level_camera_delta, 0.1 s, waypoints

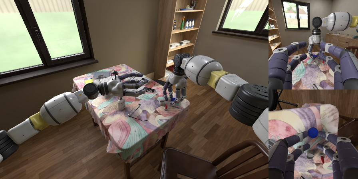R 309 635 770, -3 100 -2, 52 0 -85, 39, tips 29 -33 234, 29 31 234, -29 26 233, -29 -27 233. L 54 434 712, 94 0 33, 33 0 -94, 56, tips 29 41 235, 29 -41 235, -29 -41 235, -29 41 235. Camera 661, 0 57 82, 100 0 0

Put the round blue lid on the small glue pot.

R500492500500502500489t500504499i500494499m500500500r500500500 L500500500t500500500i500500501m500500501r500500501
